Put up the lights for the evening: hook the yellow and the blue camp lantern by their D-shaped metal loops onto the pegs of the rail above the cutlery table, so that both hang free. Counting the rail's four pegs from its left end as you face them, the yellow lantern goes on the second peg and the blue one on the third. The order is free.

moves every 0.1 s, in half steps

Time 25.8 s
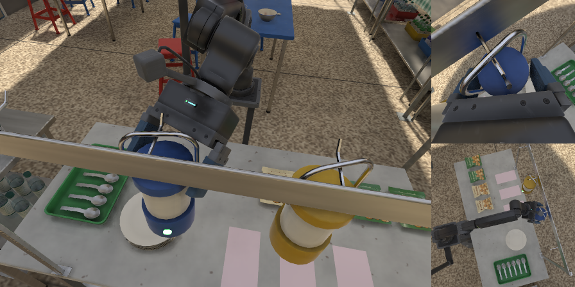C547 R483569299453560435419500559094

hold
R505500506
R515500522
R531498541
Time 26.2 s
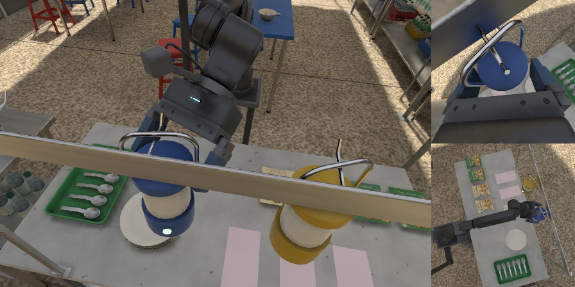C547 R486569302453560435419500559094

R546500562
R554500576
R556500580
R551502569
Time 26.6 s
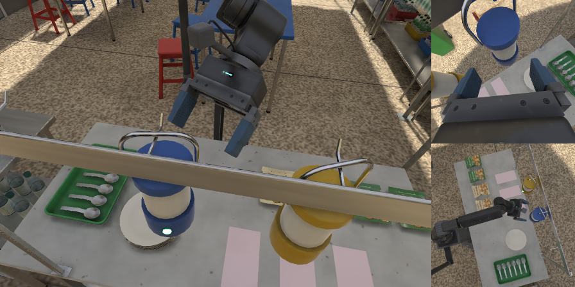C547 R497569318453559434419501559094

R539502553
R522502532
hold
R503502501
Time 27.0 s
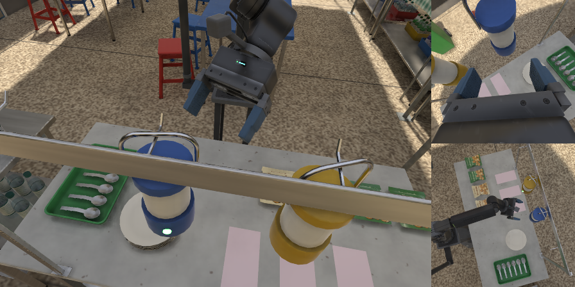C547 R501569324453559435419500559094

hold
R500500500
hold
hold
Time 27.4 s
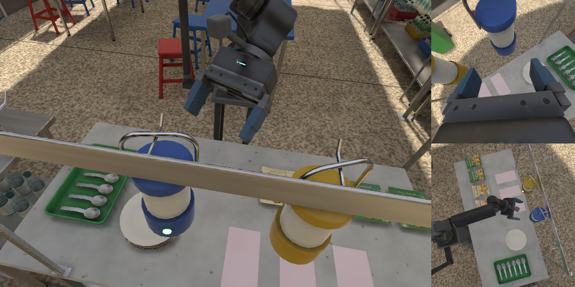C547 R501569324453560435419500559094

hold
hold
hold
hold
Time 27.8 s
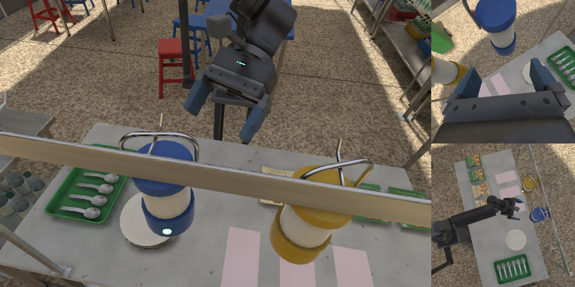C547 R501569324453560435419500559094

done
